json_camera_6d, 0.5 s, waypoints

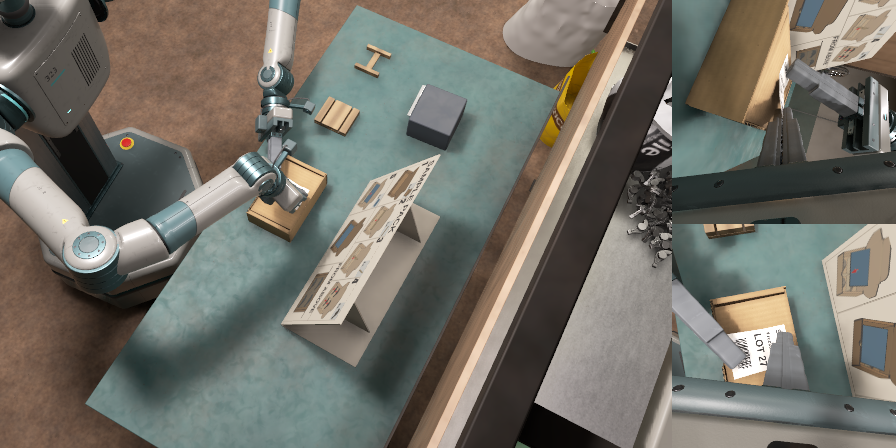R -82 -68 1644, 32 12 94, 66 68 -31, 0. L -145 -97 1655, 0 98 -20, 37 -19 -91, 0. Base. Camera 1539, 1 -41 -91
{"right": {"position": [-0.082, -0.068, 1.644], "rotation": [0.682, -0.719, -0.137, 0.660, 0.685, -0.309], "gripper": 0.000}, "left": {"position": [-0.145, -0.097, 1.655], "rotation": [0.927, 0.075, 0.367, 0.374, -0.189, -0.908], "gripper": 0.000}, "base": [0.000, 0.000, 0.000]}

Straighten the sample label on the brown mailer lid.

{"right": {"position": [-0.082, -0.065, 1.648], "rotation": [0.683, -0.718, -0.136, 0.660, 0.686, -0.307], "gripper": 0.001}, "left": {"position": [-0.154, -0.112, 1.660], "rotation": [0.928, 0.082, 0.364, 0.373, -0.185, -0.909], "gripper": 0.013}, "base": [0.000, 0.000, 0.000]}
